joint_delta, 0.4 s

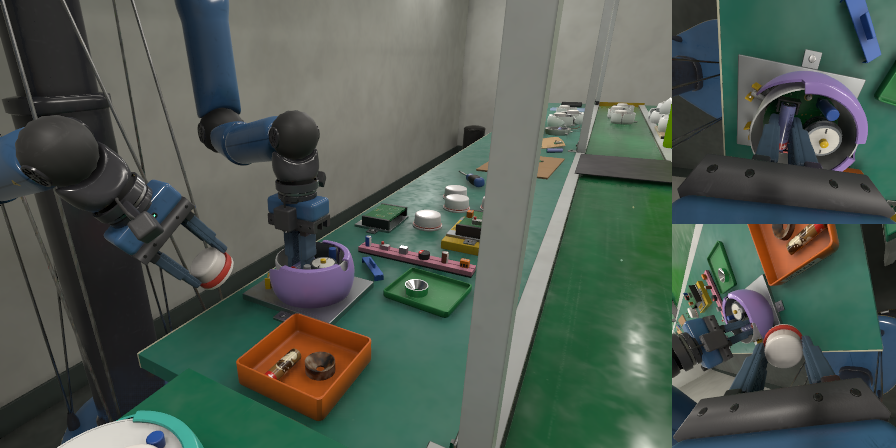R joints 2 -20 124 36 -91 -164, 352 -96 123, 20 58 -79, -16 -78 -61, 49. L joints -24 -2 104 0 -102 -66, 395 76 54, 0 0 -100, 100 -1 0, 17. Torso joints 698. Base. Camera 798 -455 383, -49 79 -36, 85 52 -2

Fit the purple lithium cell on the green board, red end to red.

R500501499500500500492 L500501498500501500515 B500500500
